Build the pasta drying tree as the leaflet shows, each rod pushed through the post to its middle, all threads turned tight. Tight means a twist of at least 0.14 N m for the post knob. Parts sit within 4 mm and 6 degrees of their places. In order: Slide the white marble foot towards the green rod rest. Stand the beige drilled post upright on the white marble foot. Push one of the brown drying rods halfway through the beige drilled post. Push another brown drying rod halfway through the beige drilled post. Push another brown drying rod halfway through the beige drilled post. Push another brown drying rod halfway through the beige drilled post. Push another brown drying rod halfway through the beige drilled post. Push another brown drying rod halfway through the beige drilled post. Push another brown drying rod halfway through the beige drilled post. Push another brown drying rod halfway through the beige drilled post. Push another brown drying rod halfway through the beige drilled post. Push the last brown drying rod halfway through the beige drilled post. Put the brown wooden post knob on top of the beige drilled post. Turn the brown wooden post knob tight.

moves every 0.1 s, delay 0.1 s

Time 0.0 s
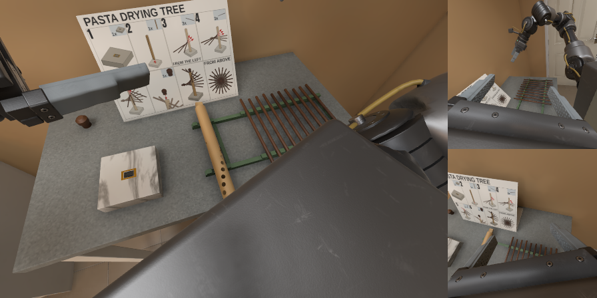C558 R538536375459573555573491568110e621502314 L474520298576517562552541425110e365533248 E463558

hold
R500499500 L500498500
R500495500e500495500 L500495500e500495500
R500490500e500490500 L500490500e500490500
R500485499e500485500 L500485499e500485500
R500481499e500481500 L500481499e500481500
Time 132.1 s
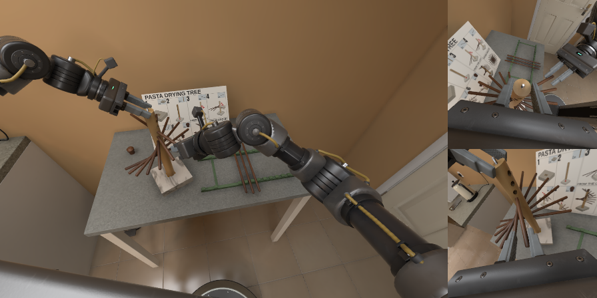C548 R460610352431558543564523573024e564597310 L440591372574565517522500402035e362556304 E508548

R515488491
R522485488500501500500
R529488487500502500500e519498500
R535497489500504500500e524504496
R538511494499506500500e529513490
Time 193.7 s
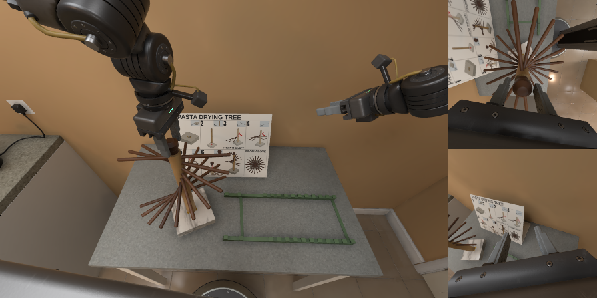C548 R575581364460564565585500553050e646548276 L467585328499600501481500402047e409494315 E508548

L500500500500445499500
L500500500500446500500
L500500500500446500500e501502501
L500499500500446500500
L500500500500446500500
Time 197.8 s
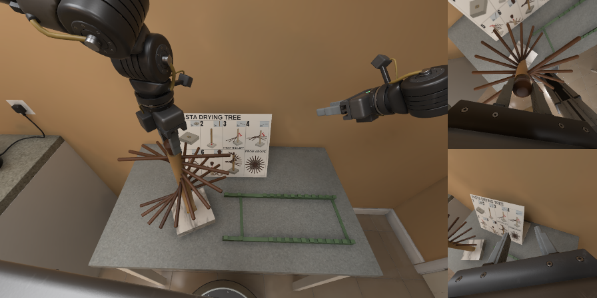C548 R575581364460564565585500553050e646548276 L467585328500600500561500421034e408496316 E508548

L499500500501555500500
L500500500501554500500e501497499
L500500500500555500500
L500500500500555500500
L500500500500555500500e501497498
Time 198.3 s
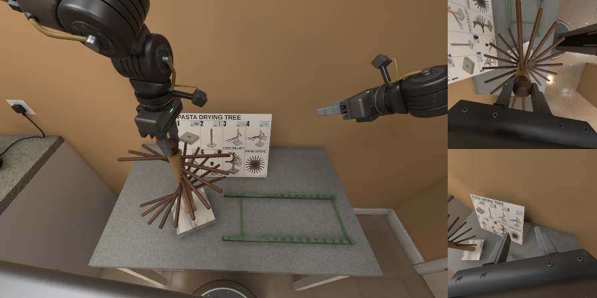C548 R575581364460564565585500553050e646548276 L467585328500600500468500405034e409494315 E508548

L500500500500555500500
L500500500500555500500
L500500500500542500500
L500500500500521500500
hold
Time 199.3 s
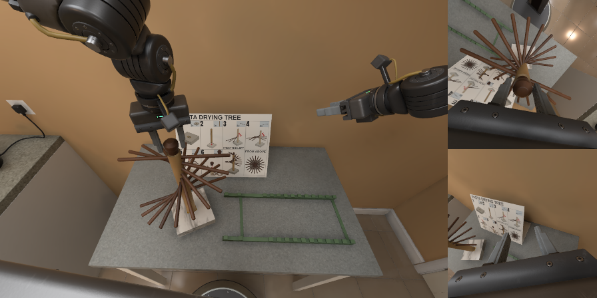C548 R575581364460564565585500553050e646548276 L467586328500600500404500472047e409494315 E508548

hold
L499500499500486500500e500498498
L499500499500465500500
L500499500501450500500
L500499500501446500500
L500500500500446500500e499500500
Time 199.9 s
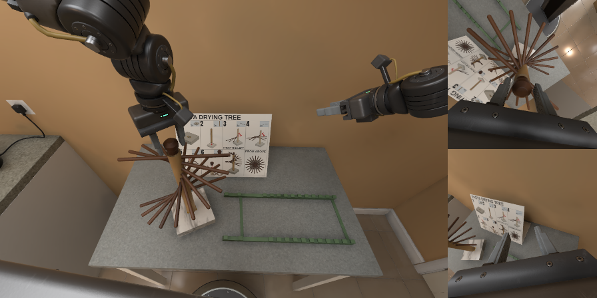C548 R575581364460564565585500553050e646548276 L466585328499600500417500444047e409494315 E508548

L500501500500445499500
L500500500500445500500
L499500500500446500500e499501501
L500500500500446500500
L500500500501445500500
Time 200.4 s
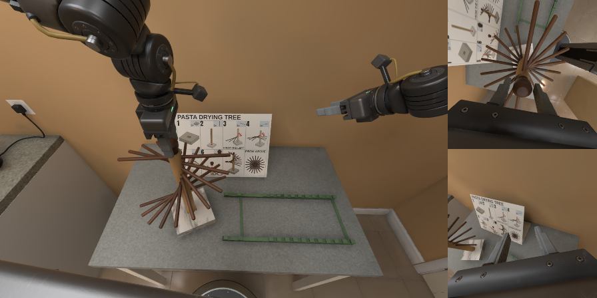C548 R575581364460564565585500553050e646548276 L467585328499600500510500400047e409495315 E508548

L500500499501446500500
L500499500500445500500e499500500
L500500500500445499500
L500500500500445500500
L499500499500446500500e500501500
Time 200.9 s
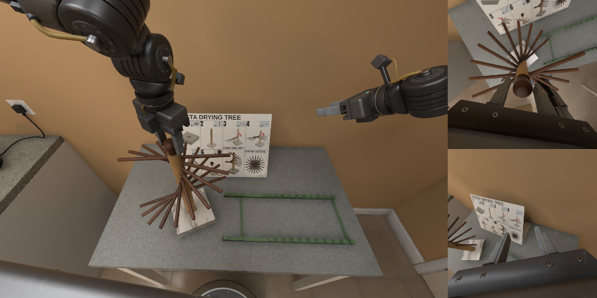C548 R575581364460564565585500553050e646548276 L467585328500600500589500454047e408496316 E508548

L500500500500446500500
L500500500501446500500
L500500500500446500500
L500500500500445500500e500500500
L500500500500445500500
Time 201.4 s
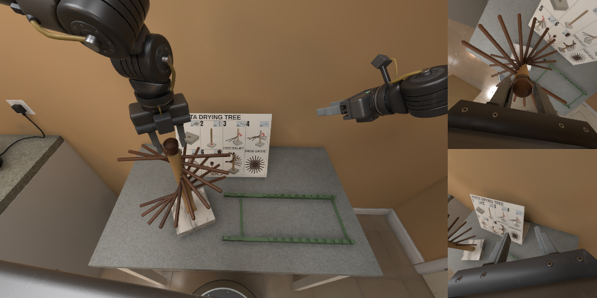C548 R575581364460564565585500552050e646548276 L467585328500600501592500539047e408497317 E508548

L500499500500445500500
L500500499500445500500e499501501
L500500500500445500500
L500500500500446500500
L500500500500459500500
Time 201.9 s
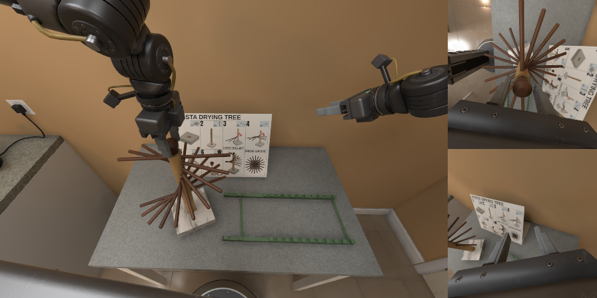C548 R575581364460564565585500553050e646548276 L467585328499600500509500600047e408497317 E508548

L500500500500480500500
hold
L500500499500499500460
L500500499500500500460
L499500500500500500460
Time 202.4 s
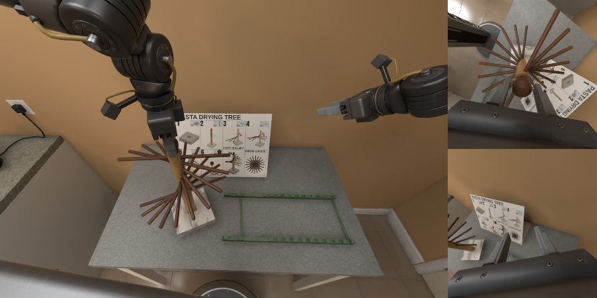C548 R575581364460564565585500553050e646548276 L467585328499600500472500596043e408498318 E508548

L499500500500500500490
L500500500500500500490
L500500500500514500490e501496498
L500500500500535500500
L500500499500549500500
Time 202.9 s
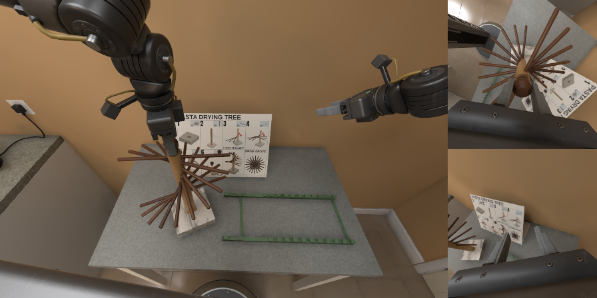C548 R575581364460564565585500553050e646548276 L467585328499600500479500598034e408498317 E508548

L500500500500554500500
L500500500500555500500e501497498
L500500500500555500500
L500500499500555500500
L499500500500555500500e500498498
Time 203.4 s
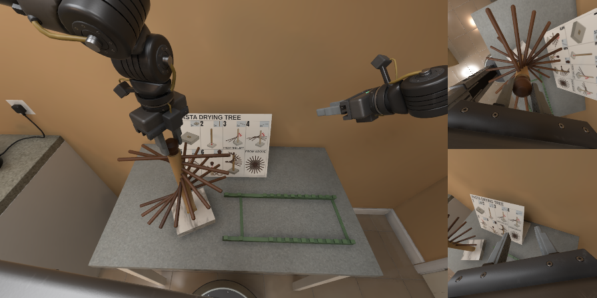C548 R575581364460564565585500553050e646548276 L467585328500600500566500575034e408497317 E508548

L499500500500554500500
L500500500500554500500
L500500500500555501500e503497499
L500500500500555501500
L500500500500555501500
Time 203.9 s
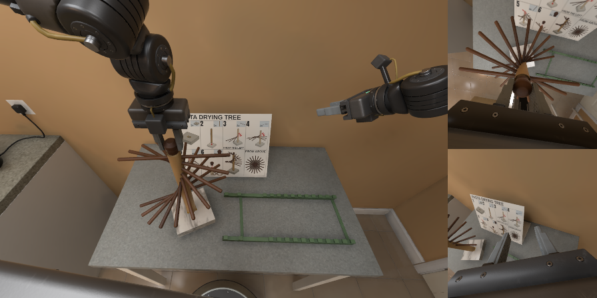C548 R575581364460564565585500553050e646548276 L467585328500600500599500487034e408496316 E508548

L499500500500554501500e502497498
L499500500500554501500
L499500500500554501500
L500500500500555501500e502497499
L500500500500555500500
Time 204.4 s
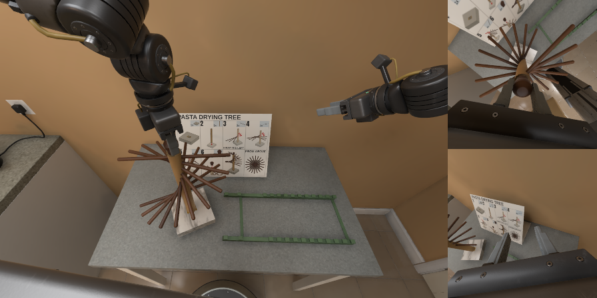C548 R575581364460564565585500553050e646548276 L467585328500600500544500410034e408495316 E508548

L500500500500554500500
L500500500500555500500e502496498
L500500500500555500500
L500500500500555500500
L500500500500555500500
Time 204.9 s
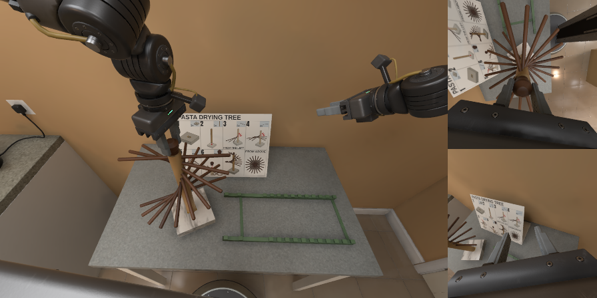C548 R575581364460564565585500553050e646548276 L467586328500600500450500413034e409494315 E508548

L500500500500555500500e502497497
L499500500500541500500
L500500499500520500500
hold
hold
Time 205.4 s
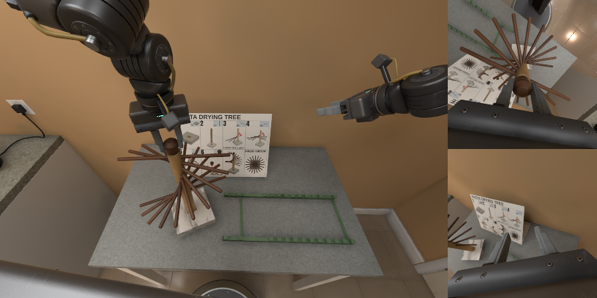C548 R575581364460564565585500553050e646548276 L467585328500600500404500472034e409493314 E508548

L499500500500500500513
hold
hold
hold
hold
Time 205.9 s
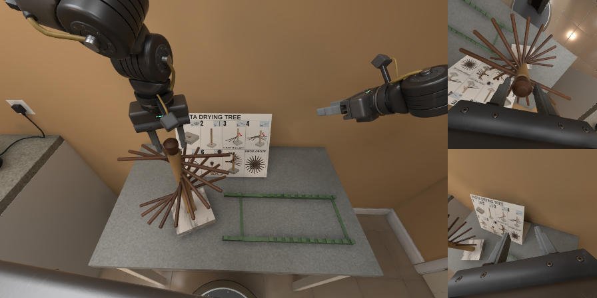C548 R575581364460564565585500553050e646548276 L467585328500600500404500472047e409493314 E508548

L500500500500486500500
L500500500500465500500
L500500500501450500500
L500500500501446500500e500500501
L500500500500445500500
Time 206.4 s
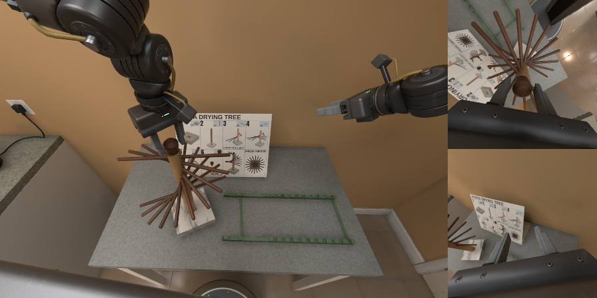C548 R575581364460564565585500553050e646548276 L467585328500600500423500436047e409494315 E508548

L500500500500446500500
L500500500500446500500e499501500
L500500500500445499500
L500499500501445499500
L500500499500446500500e500500501
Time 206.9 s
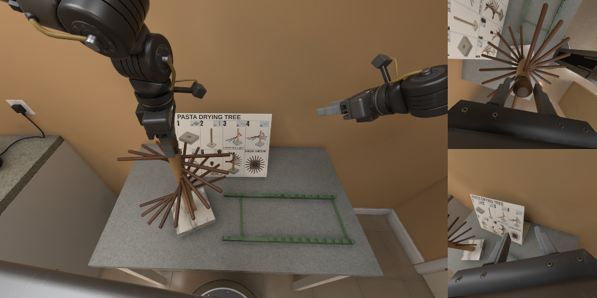C548 R575581364460564565585500553050e645548276 L466585328500600500521500402047e409494315 E508548

L500500499500446500500
L500500500500445500500
L500500500500445500500
L500500500500445500500e500500500
L500500500500445500500
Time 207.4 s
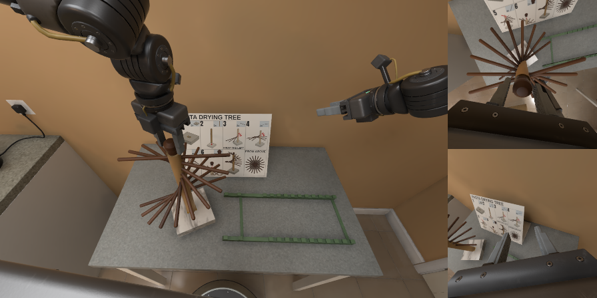C548 R575581364460564565585500553050e645548276 L467585328500600500588500453047e408496316 E508548

L500500500500446500500
L500500499500445500500
L500500500500445500500e500500500
L500500500500445500500
L500499500501446500500
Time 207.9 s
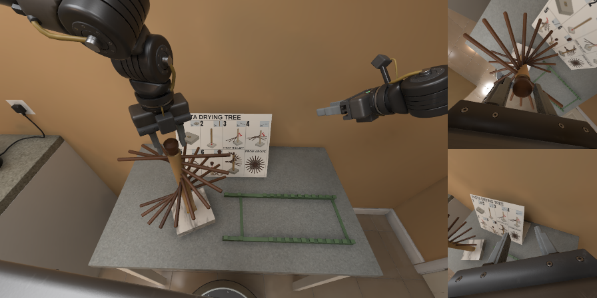C548 R575581364460564565585500553050e646548276 L467586328500600500588500548047e408497317 E508548

L500500499500445500500
L499500500500446500500e500501501
L500500500500445500500
L500500500500445500500
L500500500500459500500e500501500
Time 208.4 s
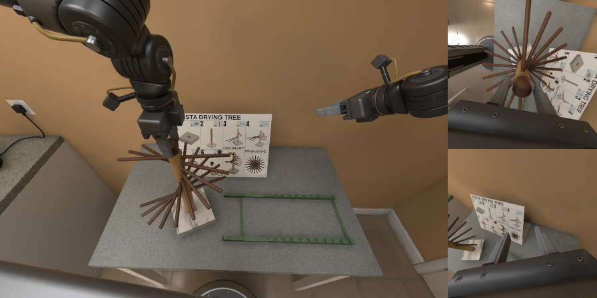C548 R575581364460564565585500553050e646548276 L467586328499600500500500600047e408497317 E508548

L500500500500480500500
hold
L500499499500500500460
L500500500500500500460
L500500500500500500460
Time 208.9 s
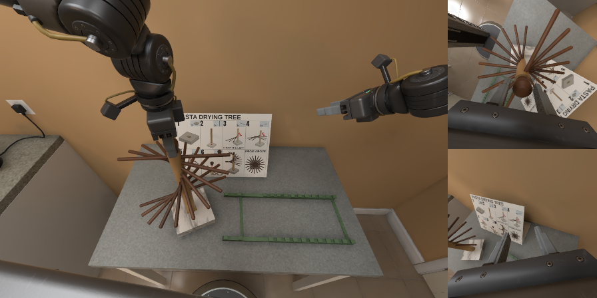C548 R575581364460564565585500553050e646548276 L467585328499600500473500596047e408497317 E508548

L500500500500500500464
hold
L500500500500514500500
L500500500500535500500
L500500500500549500500e500498499
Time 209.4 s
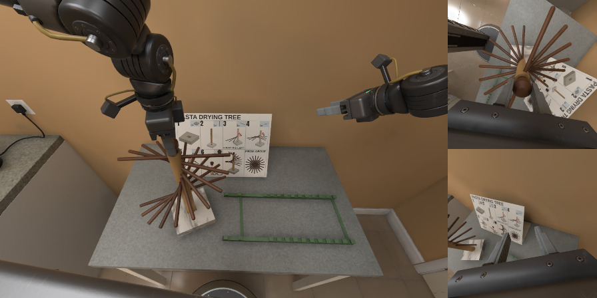C548 R575581364460564565585500553050e646548276 L467585328499600500486500599034e408497317 E508548

L500500500500554500500
L500500499500555500500
L500500500500554500500e500497498
L499500500500555500500
L499500500500555500500
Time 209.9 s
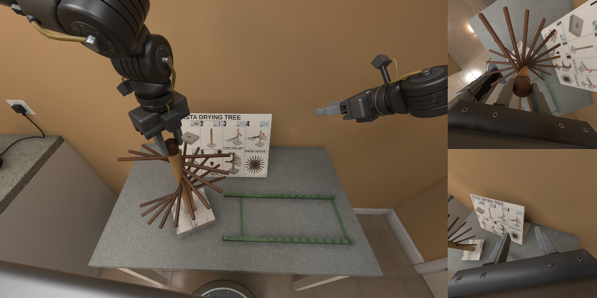C548 R575581364460564565585500553050e646548276 L467586328500600501573500568034e408497317 E508548

L500500499500555501500e502498499
L500500500500554501500
L500500500500555501500e502496498
L499500500500555501500
L499500500500555501500
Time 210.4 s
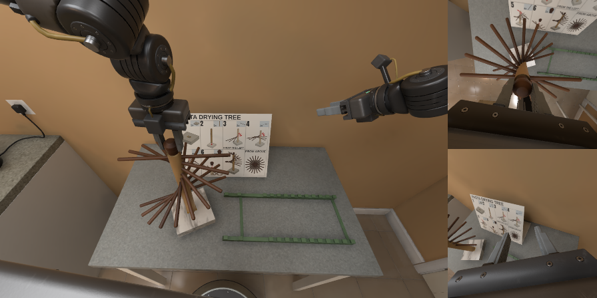C548 R575581364460564565585500553050e646548276 L467586328500600500597500477034e408496316 E508548

L499500500500555501500e502497499
L499500500500556501500
L500500500500555501500
L500500500501555501500e503497498
L500500500501554501500
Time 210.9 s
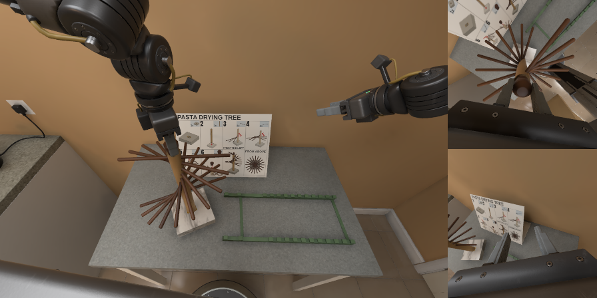C548 R575581364460564565585500553050e646548276 L467586328500600500535500406034e408496316 E508548

L499500500501554501500
L499500500500555500500e502496498
L500500500500555500500
L500500500500556500500
L500500500500555500500
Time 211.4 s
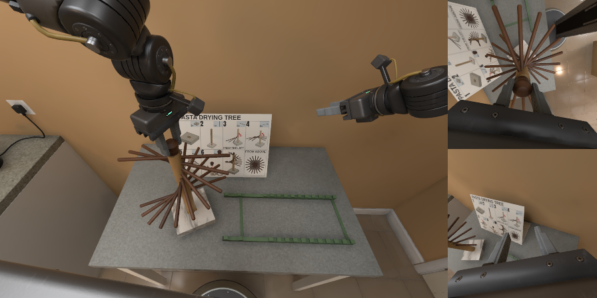C548 R575581364460564565585500553050e646548276 L467586328500600500450500414034e409494315 E508548

L500500500500554500500e501497498
L500500500500541500500
L500500500500521500500
hold
hold
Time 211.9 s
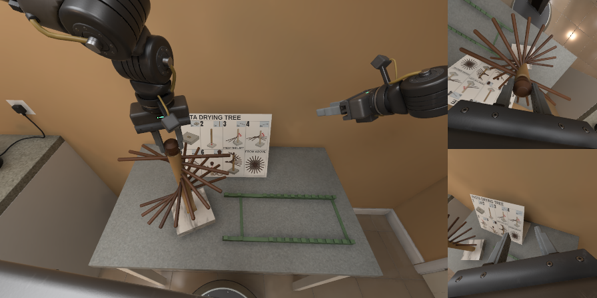C548 R575581364460564565585500553050e646548276 L467586328500600500404500472034e410493315 E508548

L500500500500500500531
hold
hold
hold
hold
hold
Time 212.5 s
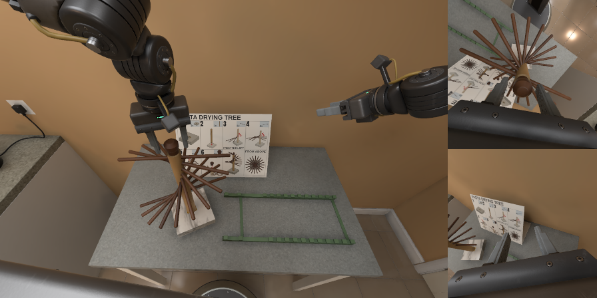C548 R575581364460564565585500553050e646548276 L467586328500600500404500472064e410493315 E508548

hold
L499497499
L499492499
L499484498
L499476497500499500500
L497474489498497501500
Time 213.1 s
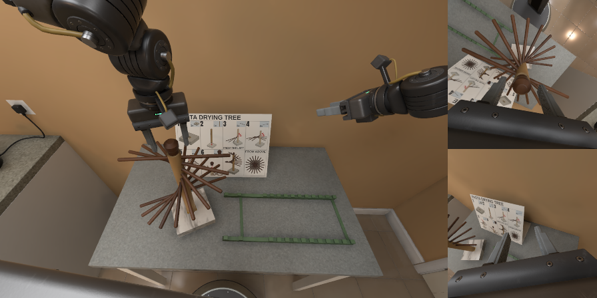C548 R575581364460564565585500553050e646548276 L466584328500600500404500472065e409492313 E508548

L493476480496493503500
L489483468493490504500
L487491459491487505500e492492487
L484495454490485506500e489495488
L483496452490484506500e486498490
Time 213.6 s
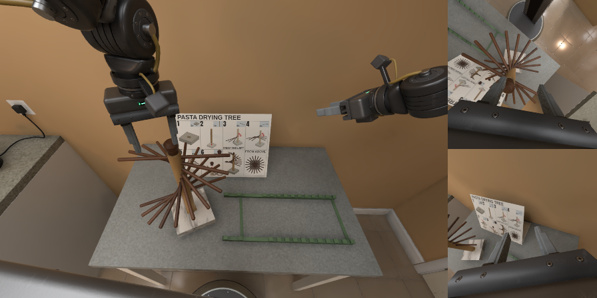C548 R575581364460564565585500553050e645548276 L463573318496600493408494462065e405486306 E508548

L484497453490484506500e484501492
L486497456490486505500e484502493
L489497466492489504500e487503494
L493498477494492503500e490503496
L496500487
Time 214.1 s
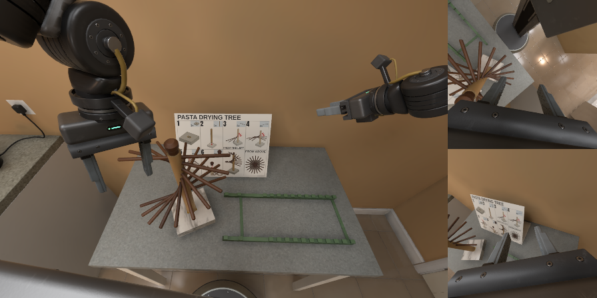C548 R575581364460564565585500553050e646548276 L455571294490596475423477441065e398486301 E508548

L498500495498498501500
L500500499
hold
hold
hold
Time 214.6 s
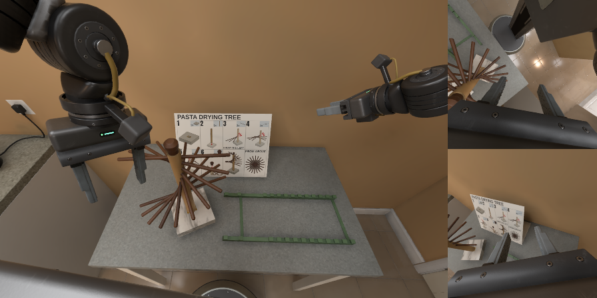C548 R575581364460564565585500553050e646548276 L454570290490595471426473438065e396486300 E508548

hold
hold
hold
hold
hold
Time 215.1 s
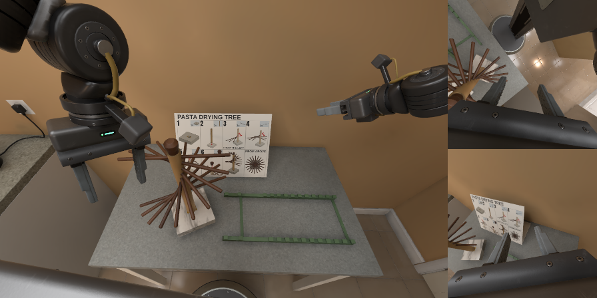C548 R575581364460564565585500553050e646548276 L454570290490595471426473438065e397486300 E508548

hold
hold
hold
hold
hold
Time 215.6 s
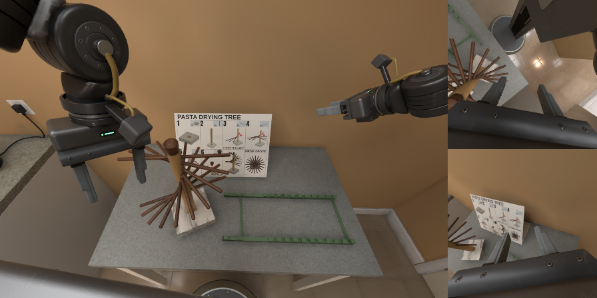C548 R575581364460564565585500553050e646548276 L454570290490595471426473438065e396486300 E508548

done
